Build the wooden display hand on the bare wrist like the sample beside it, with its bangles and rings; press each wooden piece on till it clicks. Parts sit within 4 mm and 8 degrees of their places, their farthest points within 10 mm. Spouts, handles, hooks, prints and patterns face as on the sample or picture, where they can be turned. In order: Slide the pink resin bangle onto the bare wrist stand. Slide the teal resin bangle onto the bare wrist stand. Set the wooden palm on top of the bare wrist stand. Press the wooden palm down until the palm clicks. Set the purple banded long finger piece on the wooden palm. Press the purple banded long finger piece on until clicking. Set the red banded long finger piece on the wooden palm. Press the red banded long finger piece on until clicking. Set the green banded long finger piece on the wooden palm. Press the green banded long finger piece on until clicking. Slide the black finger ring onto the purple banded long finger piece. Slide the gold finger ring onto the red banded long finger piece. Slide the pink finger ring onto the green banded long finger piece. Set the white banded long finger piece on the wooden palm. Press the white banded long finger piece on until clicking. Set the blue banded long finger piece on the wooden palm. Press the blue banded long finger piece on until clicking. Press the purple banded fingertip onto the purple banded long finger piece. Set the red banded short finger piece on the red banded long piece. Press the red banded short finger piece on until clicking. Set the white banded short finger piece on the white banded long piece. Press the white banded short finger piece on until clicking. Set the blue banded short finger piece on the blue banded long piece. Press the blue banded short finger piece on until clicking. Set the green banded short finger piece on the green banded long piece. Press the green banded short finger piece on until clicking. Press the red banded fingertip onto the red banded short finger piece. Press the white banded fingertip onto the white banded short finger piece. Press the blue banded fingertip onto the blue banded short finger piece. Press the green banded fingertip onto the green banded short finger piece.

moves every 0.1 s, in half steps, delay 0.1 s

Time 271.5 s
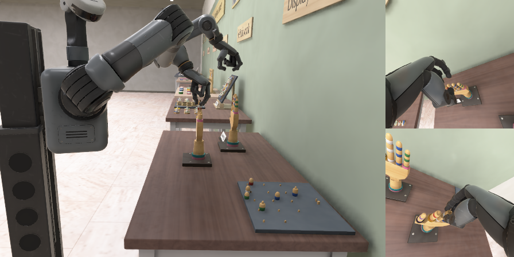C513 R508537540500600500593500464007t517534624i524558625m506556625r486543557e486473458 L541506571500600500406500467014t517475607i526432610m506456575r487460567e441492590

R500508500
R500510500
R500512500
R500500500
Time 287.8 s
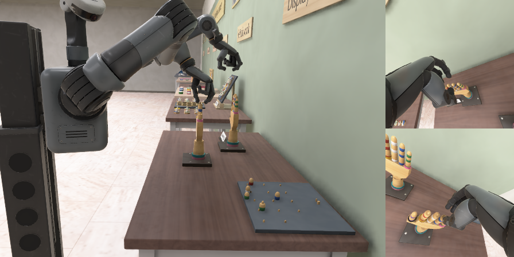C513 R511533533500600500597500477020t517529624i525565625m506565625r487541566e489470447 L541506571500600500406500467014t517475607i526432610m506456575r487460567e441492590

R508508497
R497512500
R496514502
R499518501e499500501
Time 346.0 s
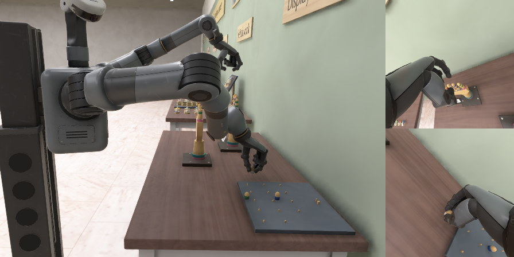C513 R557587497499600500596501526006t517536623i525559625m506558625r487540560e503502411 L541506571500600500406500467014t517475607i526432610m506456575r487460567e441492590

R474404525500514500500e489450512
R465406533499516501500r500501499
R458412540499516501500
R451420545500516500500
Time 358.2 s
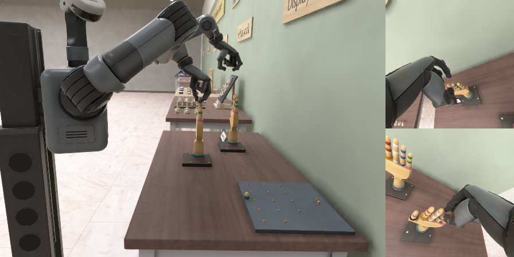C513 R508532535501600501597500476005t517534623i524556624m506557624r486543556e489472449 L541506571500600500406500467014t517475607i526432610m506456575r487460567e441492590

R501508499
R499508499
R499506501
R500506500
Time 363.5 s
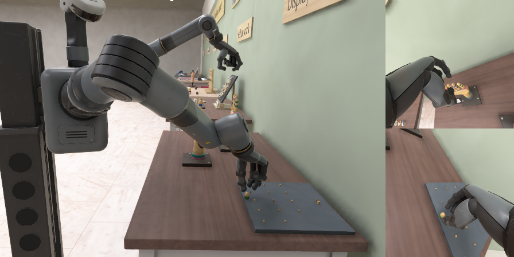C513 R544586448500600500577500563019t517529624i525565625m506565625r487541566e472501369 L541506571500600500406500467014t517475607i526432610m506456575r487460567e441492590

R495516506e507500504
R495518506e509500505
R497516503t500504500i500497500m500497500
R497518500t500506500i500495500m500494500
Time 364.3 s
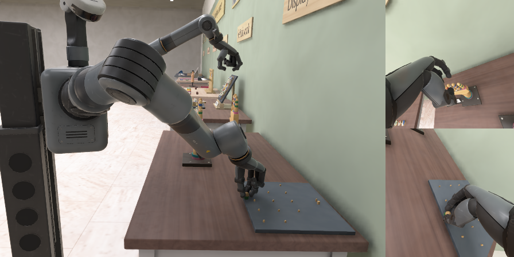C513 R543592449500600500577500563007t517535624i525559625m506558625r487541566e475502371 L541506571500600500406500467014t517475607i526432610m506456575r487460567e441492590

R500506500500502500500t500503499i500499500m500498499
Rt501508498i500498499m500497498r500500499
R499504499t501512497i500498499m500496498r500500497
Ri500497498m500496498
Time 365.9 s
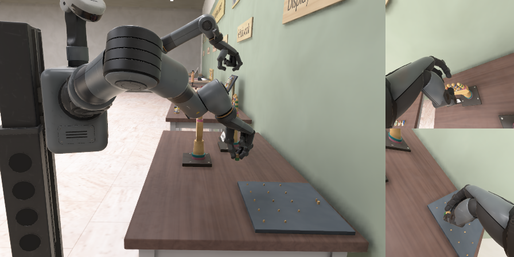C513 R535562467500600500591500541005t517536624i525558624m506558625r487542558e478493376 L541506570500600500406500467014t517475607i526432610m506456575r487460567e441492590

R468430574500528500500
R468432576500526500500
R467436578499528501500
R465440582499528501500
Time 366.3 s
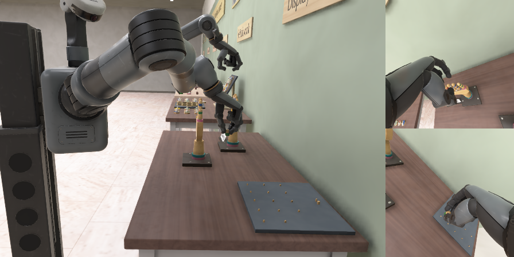C513 R528547484500600500598500520005t517536623i525558624m506558625r486543557e487484391 L541506571500600500406500467014t517475607i526432610m506456575r487460567e441492590

R466444585500528500500e528452596
R464450587500526500500e519452601
R461454587500526500500e513458607
R460462591500524500500e506466612
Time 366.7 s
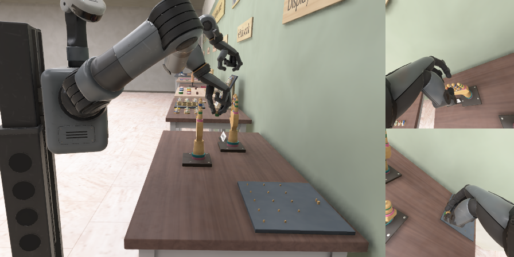C513 R520535502500600500600500499005t517536623i525558624m506558625r486543557e492475413 L541506571500600500406500467014t517475607i526432610m506456575r487460567e441492590

R459470592500524500500e499474613
R460484591500522500500e494484611
R464500581500518500500e490492600
R474516558500512500500
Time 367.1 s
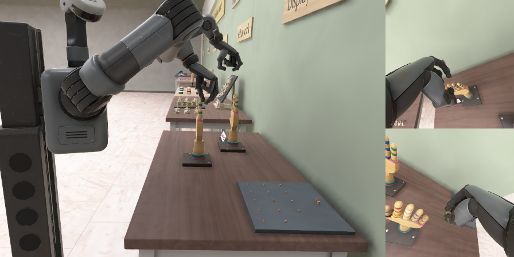C513 R511530522500600500598500481005t517536623i525558624m506558625r486543557e491471438 L541506571500600500406500467014t517475607i526432610m506456575r487460567e441492590

R486526533501506499500
R495520512
R499506501t500507498
R500500500500500500500t500506498i500497499m500496498
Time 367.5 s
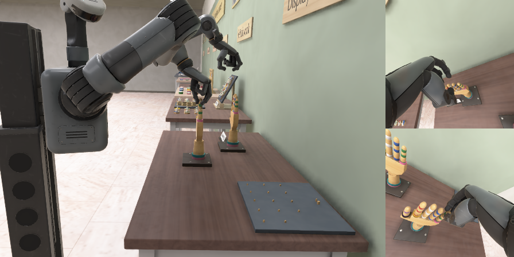C513 R508534529501600500597499477005t517536623i525558624m506558625r486543557e491472443 L541506571500600500406500467014t517475607i526432610m506456575r487460567e441492590

Rr500500501
hold
Rt501508498i500496499r500499501
R500502497t501510497m500495498
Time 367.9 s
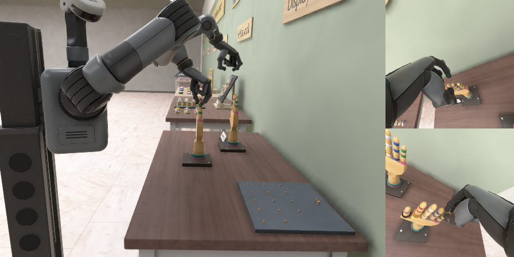C513 R508534529501600500597499477005t517536623i524558624m506558624r486543558e491472444 L541506571500600500406500467014t517475607i526432610m506456575r487460567e441492590

R499506499i500495499m500494498r500500499
R500508500t501510497
R500508500
Rt501511497i500495498
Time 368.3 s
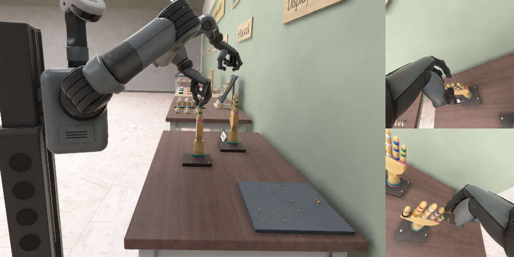C513 R508535529501600500597499477005t517536623i524558625m506557625r486543557e491472444 L541506571500600500406500467014t517475607i526432610m506456575r487460567e441492590

R500506500t501513496m500494497
Rt501514496i500494498m500493497
hold
Rt502518494i499492497m500491496
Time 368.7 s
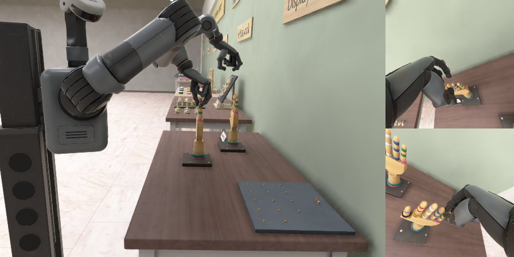C513 R508535529501600500597499477004t517536624i524557624m506557625r486543557e491472444 L541506571500600500406500467014t517475607i526432610m506456575r487460567e441492590

Rt504527488i499487494m500486493
R501510499t504530486i499485494m500484492
R500516500t504531486i499485494
R500522500t504530486m500483491
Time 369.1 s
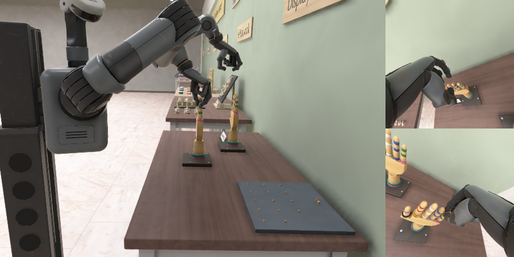C513 R508535529501600500597499477002t517538623i524557624m506557625r486543557e491472444 L541505571500600500406500467014t517475607i526432610m506456575r487460567e441492590

R500530500
R500536500
hold
R500532500
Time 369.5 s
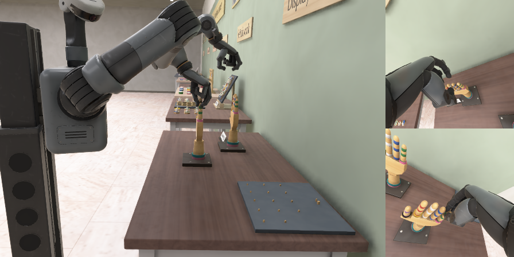C513 R508537529502600501597498477002t516538623i524556624m506557625r486543557e491473444 L540505570500600500406500467014t517475607i526432610m506456575r487460567e441492590

hold
R500526500499500504500
R500524500t503523490i499489496m500488494
R500514500t501508497i500496498m500496498
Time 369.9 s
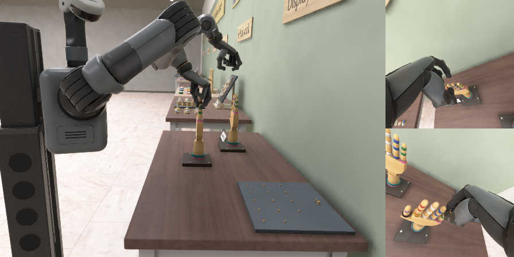C513 R508537529502600501597499477002t516538623i524556624m506558625r486543557e491473444 L540505570500600500406500467014t517475607i526432610m506456575r487460567e441492590

R500504500t500499500i500501500m500501500
R500502500t500499500i500501500m500501500
Rt500498500i500502500m500502500
R499500499t500498500i500502500m500502500
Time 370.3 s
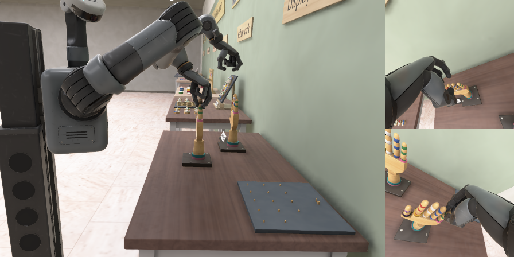C513 R508537529500600500597500477006t516536623i525558624m506559625r486543557e491473444 L541506571500600500406500467014t517475607i526432610m506456575r487460567e441492590

R500496500t500498500i500503500m500502500
R500484500t500492500i501509500m500508500r500499504
R499470499t500487500i501516500m500515499r500498506
R494464492t501483500i502518500m500518499r500498507e488482489
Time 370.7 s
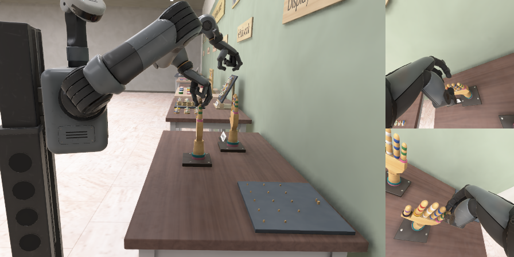C513 R508534529500600500597500477016t516531623i525564624m506564625r487542559e491472443 L541506571500600500406500467014t517475607i526432610m506456575r487460567e441492590

R489466482500498500500t501485500m500513500r500499505
R479478464500494500500r500500504
R466494445500490500500t500495500
R457506431500488500500r500500502
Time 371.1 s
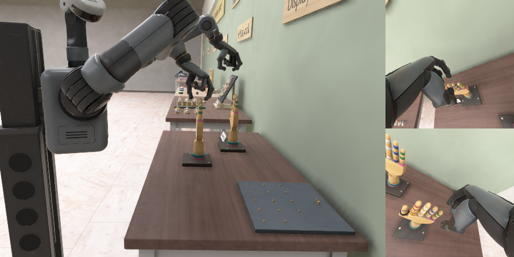C513 R504529523500600500598500480048t517515623i527580624m506580624r487540565e490469435 L541506571500600500406500467014t517475607i526432610m506456575r487460567e441492590

R456518427499486501500
R460534437499486501500
R468544449499488501500
R482544470499492501500e502506474
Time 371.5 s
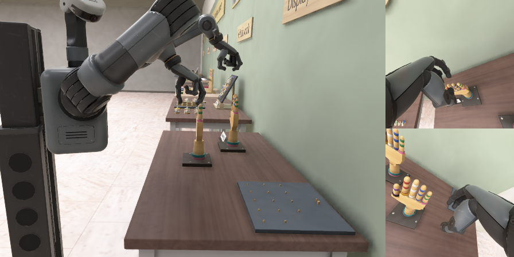C513 R496534508500600500600500490050t517513623i527580624m506580624r487540567e490470421 L541505570500600500406500467014t517475607i526432610m506456575r487460567e441492590

R492538488
R496522496499498501500
hold
hold
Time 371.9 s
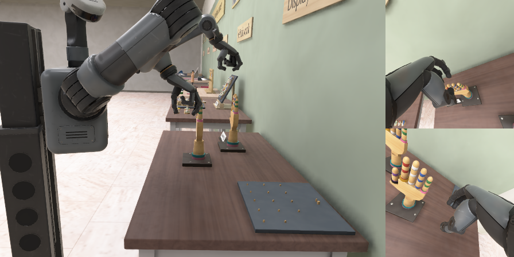C513 R494540505500600500600500493050t517513623i527580624m506580624r487540567e490471420 L541506571500600500406500467014t517475607i526432610m506456575r487460567e441492590

hold
hold
hold
hold
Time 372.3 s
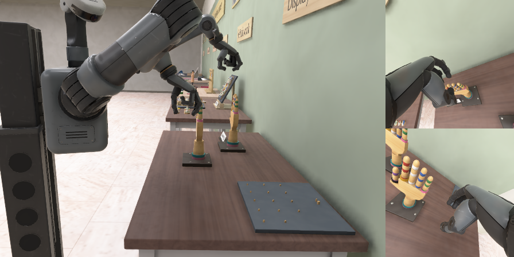C513 R494540505499600500600501493050t517513623i527580624m506580624r487540567e490471420 L541506571500600500406500467014t517475607i526432610m506456575r487460567e441492590

hold
hold
hold
hold
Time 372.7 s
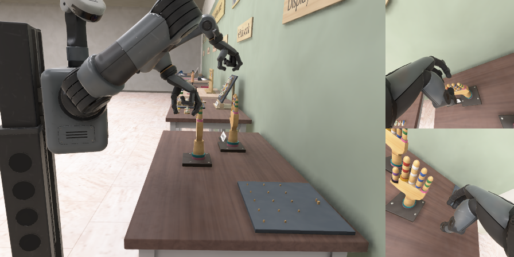C513 R494540505499600500600501493050t517513623i527580624m506580624r487540567e490471420 L541506571500600500406500467014t517475607i526432610m506456575r487460567e441492590

done
